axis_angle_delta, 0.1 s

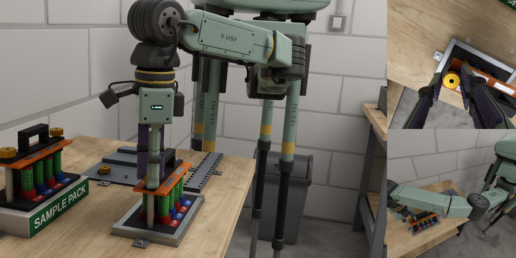R 780 -365 913, 0 0 -100, -100 -6 0, 30. Base. Camera 1444 -400 1165, -96 15 -25, 14 99 6

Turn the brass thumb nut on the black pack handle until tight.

position: 0.0 0.0 0.0; rotation: 0.00 0.00 1.00 29.0
base: 0.0 0.0 0.0
